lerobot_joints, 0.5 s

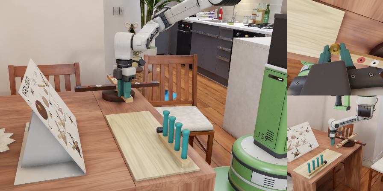R joints 78 72 -117 126 59 -81 32, 699 -123 98, 0 0 -100, 40 -92 0, 27. Torso joints 465. Base. Camera 1037 975 485, -34 -88 -32, -93 36 2
{"j1.pos": 78.0, "j2.pos": 71.6, "j3.pos": -116.7, "j4.pos": 126.1, "j5.pos": 59.1, "j6.pos": -80.6, "j7.pos": 31.6, "grip.pos": 28, "t1.pos": 465.2, "forward.pos": 0.0, "left.pos": 0.0, "turn_left.pos": 0.0}

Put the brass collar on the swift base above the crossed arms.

{"j1.pos": 88.5, "j2.pos": 81.0, "j3.pos": -117.0, "j4.pos": 120.8, "j5.pos": 67.5, "j6.pos": -72.3, "j7.pos": 0.4, "grip.pos": 20, "t1.pos": 465.7, "forward.pos": 0.1, "left.pos": -0.2, "turn_left.pos": 0.0}
